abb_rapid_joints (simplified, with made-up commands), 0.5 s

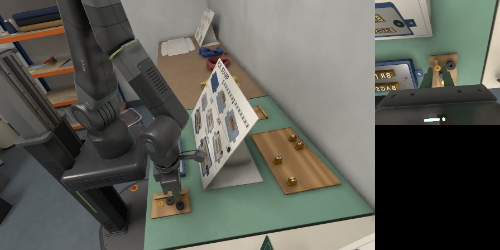R joints 35 35 116 0 28 -35, 298 -246 39, 0 0 -100, 0 -100 0, 23. Torso joints 444. Base. Camera 370 -568 541, -1 78 -62, 98 -10 -14
MoveAbsJ [35.0,35.3,116.3,0.0,28.3,-35.2], v10, fine, tool0;
g_MoveTo 23.2;
Set_torso [443.7];
Set_base [0.0,0.0,0.0];

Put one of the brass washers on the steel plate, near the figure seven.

MoveAbsJ [34.9,37.8,116.6,0.0,25.6,-35.2], v40, fine, tool0;
